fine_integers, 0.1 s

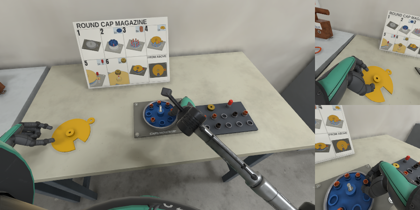R 468 45 43, 23 49 -84, 90 -43 0, 12, tips 15 27 125, 16 64 126, 6 44 67, -10 42 59, -22 41 54. L 248 457 64, 50 -51 -70, -71 -71 1, 27, tips 15 -18 125, 15 -76 126, 6 -43 74, -10 -40 66, -21 -39 60. Base. Head 13 49. Camera 93 18 532, 61 15 -78, 23 -97 -1
46810,4546,4273,-23295,-14673,-6885,1163,1549,2727,12465,1592,6392,12588,642,4389,6664,-992,4200,5909,-2179,4099,5366,24753,45744,6383,24512,-10095,10160,2682,1539,-1785,12458,1513,-7600,12587,619,-4334,7394,-1008,-4029,6594,-2149,-3943,5953,0,0,0,2349,8479

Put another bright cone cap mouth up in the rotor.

46822,4555,4302,-23270,-14688,-6920,1537,1552,2573,12463,1492,6792,12588,642,4389,7164,-992,4300,6309,-2079,3899,5866,24748,45743,6386,24512,-10095,10160,2671,1543,-1790,12459,1510,-7581,12588,664,-4321,7382,-1009,-4027,6600,-2126,-3954,5953,-5,-3,0,2349,8479
